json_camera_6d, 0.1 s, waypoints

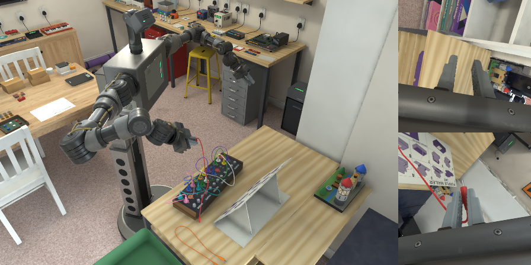R -22 35 1241, 57 17 80, -30 -86 40, 10. L 339 -325 2005, 69 67 28, 53 -21 -82, 24. Base. Camera 2115, -2 -79 -62
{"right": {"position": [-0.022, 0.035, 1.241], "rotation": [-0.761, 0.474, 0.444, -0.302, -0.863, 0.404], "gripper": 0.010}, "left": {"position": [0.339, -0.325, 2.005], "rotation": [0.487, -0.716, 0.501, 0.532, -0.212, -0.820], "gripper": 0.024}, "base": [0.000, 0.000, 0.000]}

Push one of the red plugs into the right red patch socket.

{"right": {"position": [-0.021, 0.034, 1.241], "rotation": [-0.760, 0.474, 0.444, -0.302, -0.863, 0.405], "gripper": 0.000}, "left": {"position": [0.339, -0.325, 2.005], "rotation": [0.487, -0.715, 0.501, 0.532, -0.212, -0.820], "gripper": 0.024}, "base": [0.000, 0.000, 0.001]}
